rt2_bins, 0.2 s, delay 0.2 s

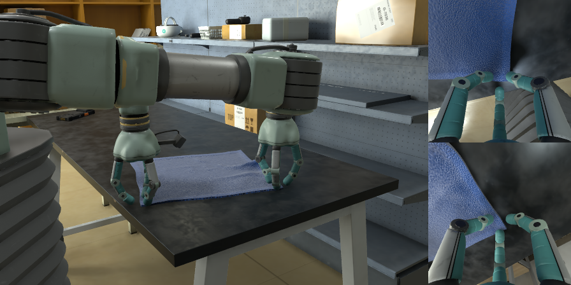R 541 -475 756, 0 1 -100, -54 -84 -1, 27, tips 0 -21 146, 19 11 147, -18 11 146. L 398 -196 756, 0 0 -100, -54 -84 0, 27, tips 0 22 146, 18 -11 146, -19 -11 147. Camera -389 -540 1109, 94 22 -27, 22 -98 -2

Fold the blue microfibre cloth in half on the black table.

0 128 129 127 128 128 128 224 128 141 119 114 120 115 142 120 114 129 127 127 128 128 128 223 128 115 119 114 136 114 142 136 114
